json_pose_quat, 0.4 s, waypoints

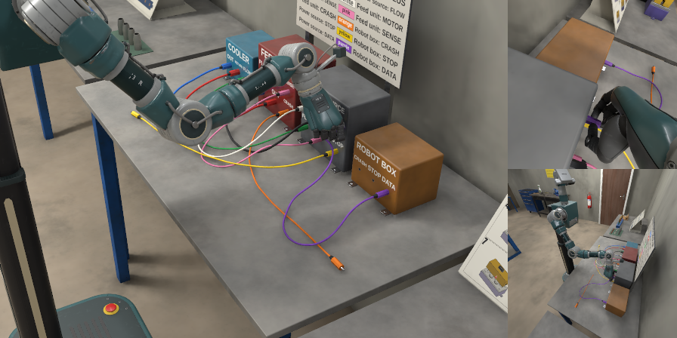R 656 -236 101, 32 25 -91, -1 -96 -27, 1, tips 16 36 105, 18 58 108, 7 46 62, -11 44 55, -22 42 50. Base. Camera -195 -1412 989, 39 73 -57, 88 -48 0
{"arm": {"position": [0.656, -0.236, 0.101], "rotation": [0.133, -0.978, 0.028, -0.159], "gripper": 0.001, "thumb": [0.016, 0.036, 0.105], "index": [0.018, 0.058, 0.108], "middle": [0.007, 0.046, 0.062], "ring": [-0.011, 0.044, 0.055], "little": [-0.022, 0.042, 0.050]}, "base": [0.000, 0.000, 0.000]}

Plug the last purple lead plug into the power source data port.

{"arm": {"position": [0.663, -0.234, 0.103], "rotation": [0.134, -0.978, 0.027, -0.159], "gripper": 0.000, "thumb": [0.022, 0.058, 0.090], "index": [0.023, 0.036, 0.092], "ring": [-0.010, 0.044, 0.054]}, "base": [0.000, 0.000, 0.001]}
